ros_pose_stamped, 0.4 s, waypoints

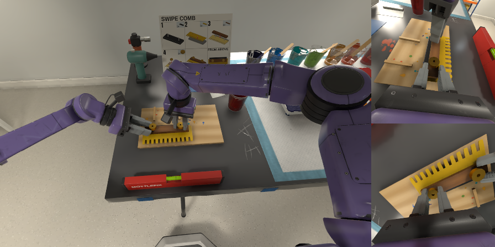R 522 -23 50, 0 0 -100, 30 96 0, 25. L 522 98 42, -1 -82 -58, -100 1 -1, 27. Base. Head -5 52. Camera 125 -7 565, 61 -5 -79, -9 -100 0
right_pose: {position: {x: 0.5219, y: -0.0232, z: 0.0496}, orientation: {x: -0.149, y: -0.989, z: -0.001, w: 0.000}}
right_gripper: {position: 0.0247}
left_pose: {position: {x: 0.5216, y: 0.0981, z: 0.0417}, orientation: {x: 0.623, y: -0.633, z: 0.325, w: 0.326}}
left_gripper: {position: 0.0270}
base: {forward: 0.0000, left: 0.0000, turn_left: 0.000}
head: {pan: -0.087, tilt: 0.908}

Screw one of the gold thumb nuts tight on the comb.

right_pose: {position: {x: 0.5220, y: -0.0228, z: 0.0496}, orientation: {x: -0.645, y: -0.764, z: -0.001, w: 0.000}}
right_gripper: {position: 0.0000}
left_pose: {position: {x: 0.5215, y: 0.0981, z: 0.0418}, orientation: {x: 0.623, y: -0.633, z: 0.326, w: 0.326}}
left_gripper: {position: 0.0000}
base: {forward: 0.0001, left: 0.0000, turn_left: 0.000}
head: {pan: -0.085, tilt: 0.906}
